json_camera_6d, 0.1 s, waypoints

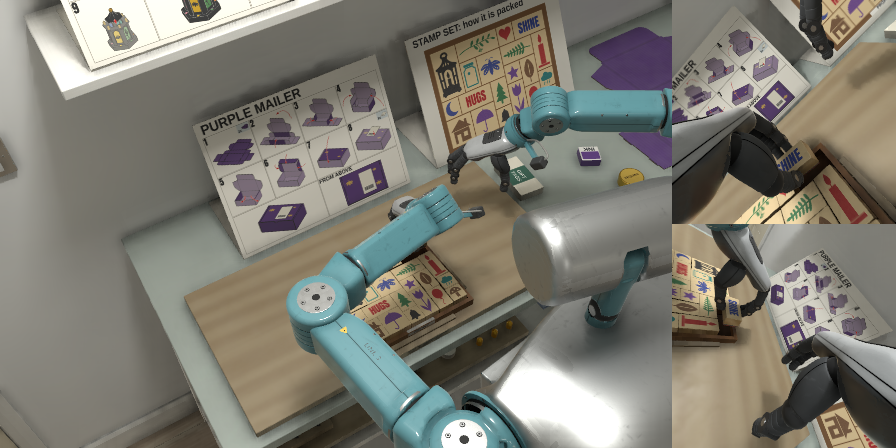R 288 -86 1435, 5 65 76, -95 -21 24, 84, tips 15 -3 124, 21 96 125, 4 96 125. L 146 29 1410, 5 65 76, 45 66 -60, 27, tips 15 -25 124, 21 -67 125, 4 -67 125. Base. Camera 1182, -5 -65 -76
{"right": {"position": [0.288, -0.086, 1.435], "rotation": [-0.317, 0.730, -0.606, -0.947, -0.210, 0.243], "gripper": 0.084, "thumb": [0.015, -0.003, 0.124], "index": [0.021, 0.096, 0.125], "middle": [0.004, 0.096, 0.125]}, "left": {"position": [0.146, 0.029, 1.410], "rotation": [0.891, -0.370, 0.263, 0.452, 0.663, -0.597], "gripper": 0.027, "thumb": [0.015, -0.025, 0.124], "index": [0.021, -0.067, 0.125], "middle": [0.004, -0.067, 0.125]}, "base": [0.000, 0.000, 0.000]}

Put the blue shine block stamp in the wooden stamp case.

{"right": {"position": [0.288, -0.086, 1.435], "rotation": [-0.314, 0.728, -0.610, -0.948, -0.205, 0.243], "gripper": 0.084, "thumb": [0.015, -0.003, 0.124], "index": [0.021, 0.096, 0.125], "middle": [0.004, 0.096, 0.125]}, "left": {"position": [0.152, 0.031, 1.412], "rotation": [0.871, -0.398, 0.288, 0.490, 0.647, -0.585], "gripper": 0.012, "thumb": [0.016, -0.034, 0.122], "index": [0.021, -0.061, 0.124], "middle": [0.004, -0.064, 0.124]}, "base": [0.000, 0.001, 0.000]}
